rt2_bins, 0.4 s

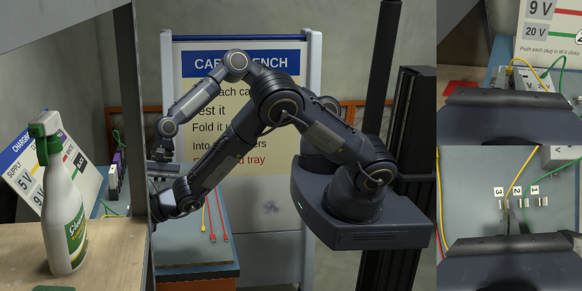R 608 32 29, 12 42 -90, 99 6 15, 3. L 706 257 75, 89 5 -44, 5 -100 0, 14. Base. Camera 476 1046 630, -5 -92 -38, -100 5 0

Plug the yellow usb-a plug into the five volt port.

0 128 128 128 128 128 128 254 128 127 126 128 128 128 255 128 128 128
